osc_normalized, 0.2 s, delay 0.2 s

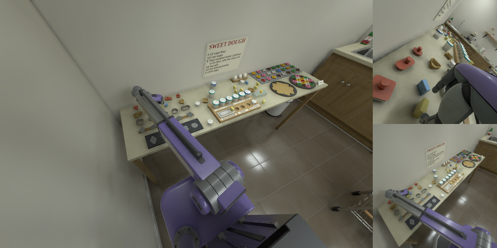R 811 -16 61, -2 -16 -99, -11 -98 16, 26, tips 15 14 122, 16 73 123, 6 36 86, -8 31 78, -18 32 70. Base. Camera 23 138 811, 53 -27 -80, -45 -89 0

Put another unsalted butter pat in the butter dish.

[-0.001, -0.001, -0.048, 0.000, 0.000, 0.000, 0.73, 0.000, 0.029, 0.001, 0.000, -0.014, 0.000, 0.000, 0.000, 0.000, 0.000, 0.000, 0.000, 0.000, 0.000, 0.000, 0.000, 0.000, 0.000]
